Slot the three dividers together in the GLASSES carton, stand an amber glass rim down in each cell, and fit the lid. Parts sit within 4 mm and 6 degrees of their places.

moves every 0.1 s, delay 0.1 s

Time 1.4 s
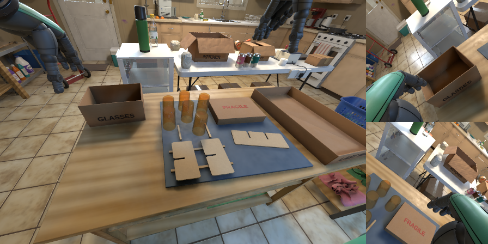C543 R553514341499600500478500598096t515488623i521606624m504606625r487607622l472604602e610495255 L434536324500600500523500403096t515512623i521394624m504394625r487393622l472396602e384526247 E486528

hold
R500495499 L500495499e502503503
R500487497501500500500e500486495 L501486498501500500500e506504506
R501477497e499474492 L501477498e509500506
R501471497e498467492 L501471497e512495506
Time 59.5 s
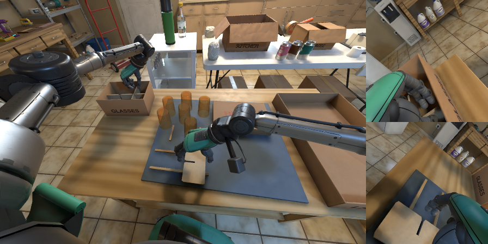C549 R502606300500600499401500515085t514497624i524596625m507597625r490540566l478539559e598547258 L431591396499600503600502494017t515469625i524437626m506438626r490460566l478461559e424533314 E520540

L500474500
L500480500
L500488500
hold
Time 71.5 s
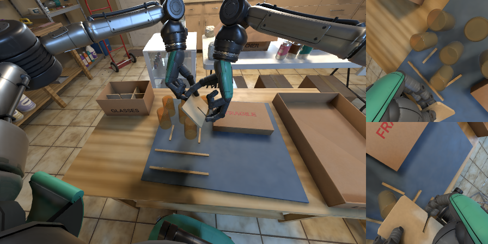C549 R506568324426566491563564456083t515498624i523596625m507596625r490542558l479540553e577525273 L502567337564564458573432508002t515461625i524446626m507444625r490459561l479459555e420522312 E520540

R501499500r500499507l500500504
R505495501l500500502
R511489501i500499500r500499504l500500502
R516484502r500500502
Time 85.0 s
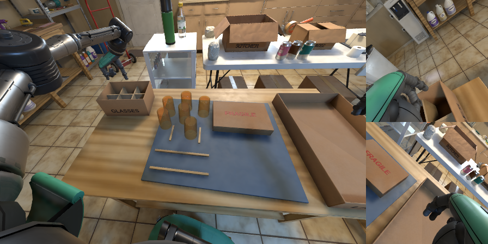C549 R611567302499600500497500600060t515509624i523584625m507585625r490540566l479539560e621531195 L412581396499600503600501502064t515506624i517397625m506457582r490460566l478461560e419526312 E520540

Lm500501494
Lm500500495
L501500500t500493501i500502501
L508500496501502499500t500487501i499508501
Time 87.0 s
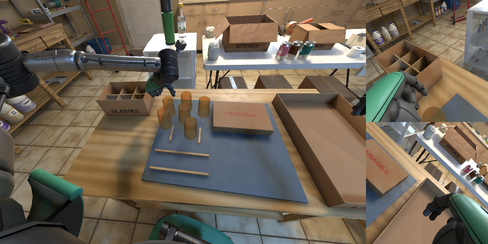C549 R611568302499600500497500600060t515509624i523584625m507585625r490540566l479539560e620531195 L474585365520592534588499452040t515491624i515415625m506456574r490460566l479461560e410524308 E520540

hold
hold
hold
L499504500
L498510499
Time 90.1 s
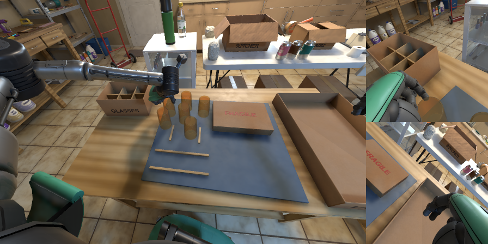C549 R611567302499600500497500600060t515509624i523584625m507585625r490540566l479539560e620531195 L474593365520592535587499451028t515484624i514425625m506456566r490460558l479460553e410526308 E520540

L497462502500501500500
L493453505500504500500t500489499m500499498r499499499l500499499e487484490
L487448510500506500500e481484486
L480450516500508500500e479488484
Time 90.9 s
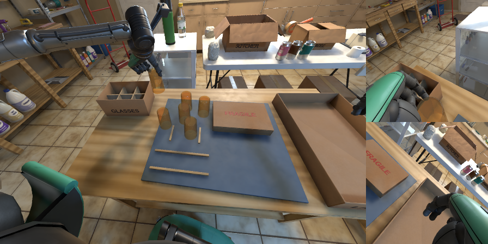C549 R611567302499600500497500600060t515509624i523584625m507585625r490540566l479539560e621531195 L461562375526592531578499438029t514484625i514425625m506455563r490458556l478458551e396520298 E520540

L454497535501508500500
L458504531501507500500
L466509526501507501500
L476513519501506501500
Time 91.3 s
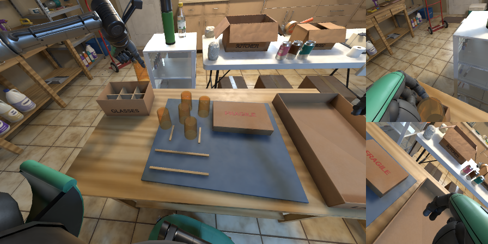C549 R611567302499600500497500600060t515509624i523584625m507585625r490540566l479539560e621531195 L446561387529591528572499431029t514484625i514425625m506455563r490458556l478458551e391522294 E520540

L486515511500504500500
L494512504
L499506501
hold
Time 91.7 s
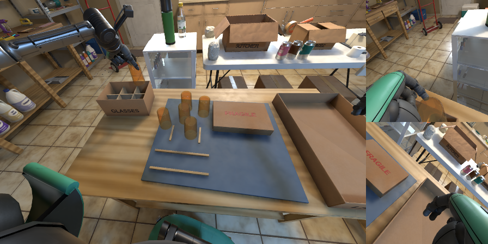C549 R611567302499600500497500600060t515509624i523584625m507585625r490540566l479539560e621531195 L439566393530591527568499426029t514484625i514425625m506455563r490458556l478458551e390525292 E520540

hold
hold
L502506499
L503514500
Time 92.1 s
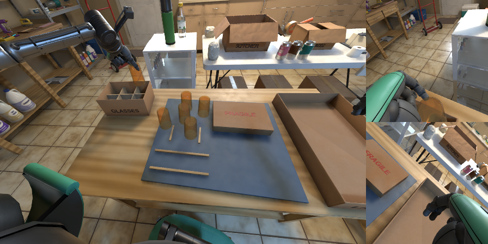C549 R611567302499600500497500600060t515509624i523584625m507585625r490540566l479539560e621531195 L439566393530591527568499426029t514484625i514425625m506455563r490458556l478458551e390525293 E520540

L503524500
L501530500
L500535499
L500535499e502505503
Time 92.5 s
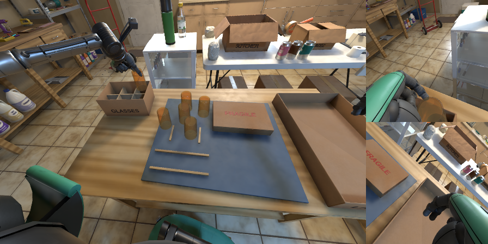C549 R611567302499600500497500600060t515509624i523584625m507585625r490540566l479539560e620531195 L440575393530592527568499426029t514484625i514425625m506455563r490458556l478458551e390526293 E520540

L500533499e503504504
L500529499e502503502
L499523499
L500515500501500500500
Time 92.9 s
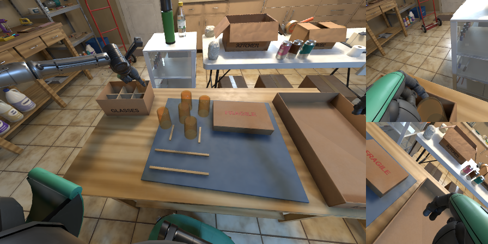C549 R611567302499600500497500600060t515509624i523584625m507585625r490540566l479539560e620530194 L440590393530591527568499426029t514484625i514425625m506455563r490458556l478458551e391529294 E520540

hold
L500502500
hold
hold
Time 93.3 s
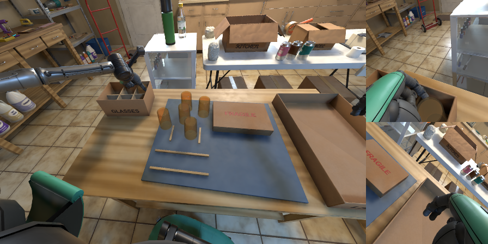C549 R611568302499600500497500600060t515509624i523584625m507585625r490540566l479539560e621531195 L440593393530591527568500426029t514484625i514425625m506455563r490458556l478458551e392530295 E520540

hold
hold
hold
hold
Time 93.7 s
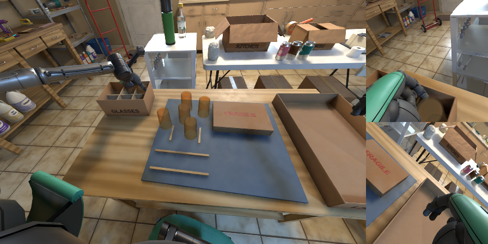C549 R611568302499600500497500600060t515509624i523584625m507585625r490540566l479539560e621531195 L440593393530591527568500426029t514484625i514425625m506455563r490458556l478458551e392530295 E520540

hold
L499501500
L499503500499500500500
L499504500
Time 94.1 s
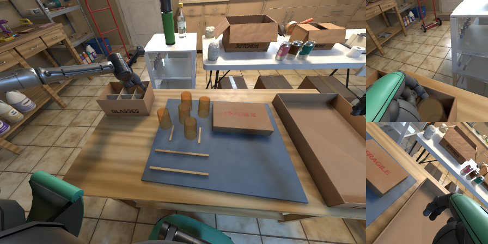C549 R611568302499600500497500600060t515509624i523584625m507585625r490540566l479539560e621531195 L440594393530591527568500427029t514484625i514425625m506455563r490458556l478458551e392530295 E520540

L500504500t500492499i501508499r500499500
Lt500497500i500503500
L500501499t500501500i500499500r500501500
Lt500501500i500499500r500501500
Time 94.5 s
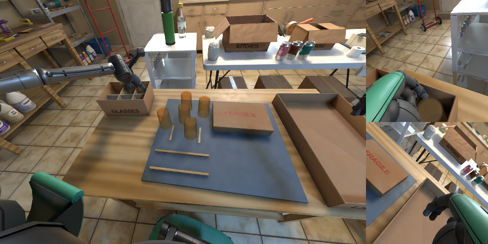C549 R611568302499600500497500600060t515509624i523584625m507585625r490540566l479539560e621531195 L440595393530592527568499427030t514485625i514425625m506455563r490457556l478458551e392530296 E520540

Lt500502500i500498500
Lt500502500i500498500
Lt500502500i500498500
Lt501500500i500498500m500501503r500501502l500501501
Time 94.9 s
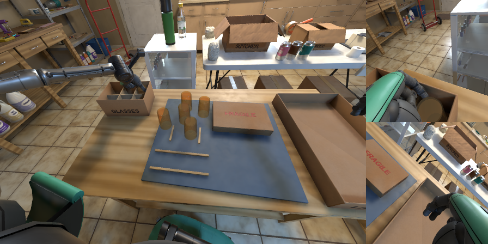C549 R611568302499600500497500600060t515509624i523584625m507585625r490540566l479539560e621531195 L440595393530592526568499427034t514487625i514422625m506455563r490458556l478458551e392530295 E520540

Lm500501506r500502503l500501503
Lt501499500i501499500r500501506l500501503
Lt500499500m500500506l501502506
Lm500500506r500500503l500501503
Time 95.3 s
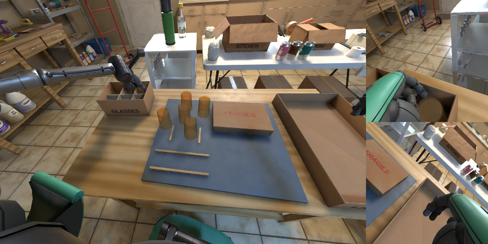C549 R611568302499600500497500600060t515509624i523584625m507585625r490540566l479539560e621531195 L440595393530592526568499427033t515487625i515421625m506456569r490460562l478460555e392530295 E520540

Lt500499500r500500502l500500503
Lr500500502l500500502
L500494500m500500501r500500502
L500486500r500500502
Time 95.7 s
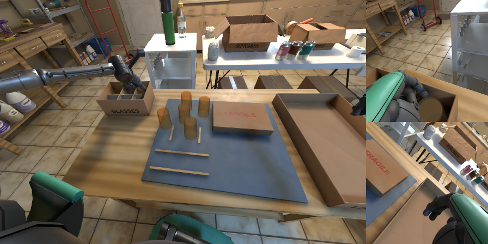C549 R611568302499600500497500600060t515509624i523584625m507585625r490540566l479539560e621531195 L440595393530592526568499426033t515486625i515421625m506457574r490460564l478461559e392530295 E520540

L502475498500502500500t500504500i500495500l501500501
L505468493500505500500r500500501
L510471485500510500500t500504500
L515484477500516500500
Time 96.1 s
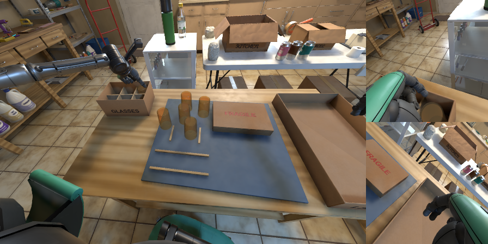C549 R611568302499600500497500600060t515509624i523584625m507585625r490540566l479539560e620531195 L442584390532592525563499422038t515490625i515416625m506457574r490460566l479461559e389529292 E520540

L519497472500520499500
L520502470500521499500
L521503470500521499500
L521502470500521500500
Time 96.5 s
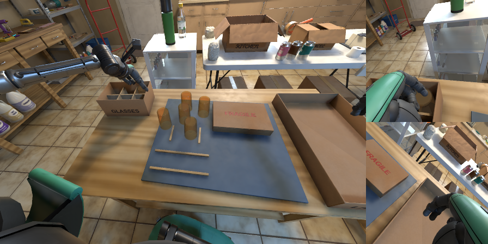C549 R611568302499600500497500600060t515509624i523584625m507585625r490540566l479539560e621531195 L450584378538591515538499408039t515490625i515416625m506457574r490460566l479461559e383531285 E520540

L521502470500521500500
L520502470500521499500
L520502470500521499500
L521502470500521499500
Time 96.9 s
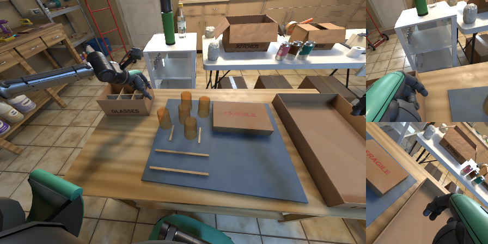C549 R611568302499600500497500600060t515509624i523584625m507585625r490540566l479539560e620531195 L457584367541591505514500401039t515490625i515416625m506457574r490460566l479461559e381532281 E520540

L521502470500521500500
L521502471500520500500
L520502473500519499500
L518502476500517499500
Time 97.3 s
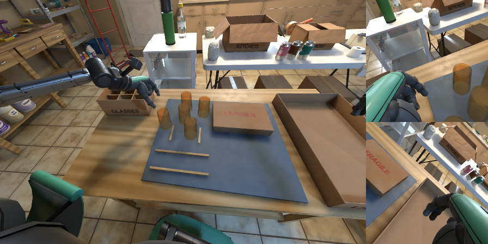C549 R611568302499600500497500600060t515509624i523584625m507585625r490540566l479539560e621531195 L467585354540591493482500402039t515490625i515416625m506457574r490460566l479461559e378533277 E520540

L514501480500514499500
L510500486500510500500
L506500491500506500500
hold
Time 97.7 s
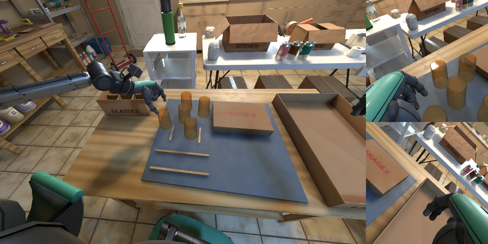C549 R611568302499600500497500600060t515509624i523584625m507585625r490540566l479539560e621531195 L471586347539591488468501405039t515490625i515416625m506457574r490460566l479461559e378534276 E520540

hold
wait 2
L499505500499501500500
L499511500
L499516500
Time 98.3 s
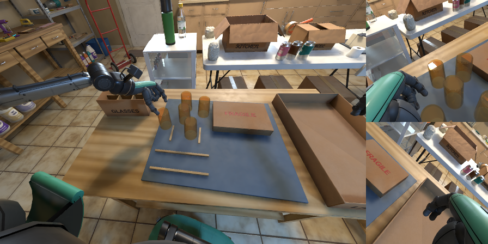C549 R611568302499600500497500600060t515509624i523584625m507585625r490540566l479539560e621531195 L471587347539591486466500406039t515490625i515416625m506457574r490460566l479461559e378534277 E520540

L500516500
L500514500
L500511499
L499506500
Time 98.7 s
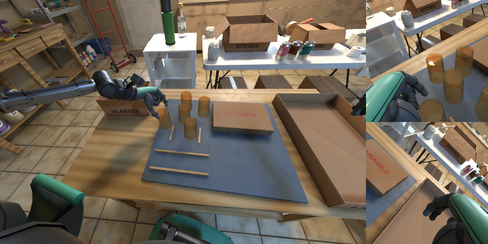C549 R611568302499600500497500600060t515509624i523584625m507585625r490540566l479539560e621531195 L471593347539591486466500406039t515490625i515416625m506457574r490460566l479461559e379534277 E520540

hold
L500500500
Lt500497500i500503500
Lt500495500i500505500
Li500505500
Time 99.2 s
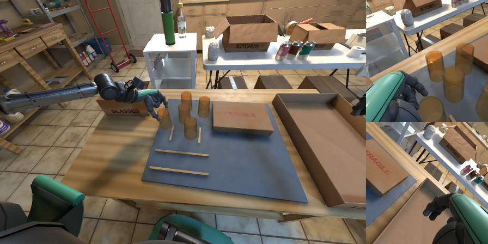C549 R611568302499600500497500600060t515509624i523584625m507585625r490540566l479539560e621531195 L471594347539591486466500406039t515490625i515416625m506457574r490460566l479461559e379534278 E520540

Lt500496500i500505500
Lt500497500i500505500
Lt500497500i500505500
Lt500496500i499500500
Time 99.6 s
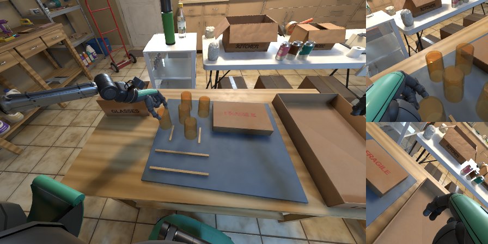C549 R611568302499600500497500600060t515509624i523584625m507585625r490540566l479539560e621531195 L471594347539591486466500406030t515485625i515423625m506457574r490460566l479461559e379534278 E520540

Lt500497499i500503499
Lt501493499i501508499m500500498r500500498l500500498
Lt501491499i502511499m500500497r500500497
Lt501491499i501510499m500500497l501500497
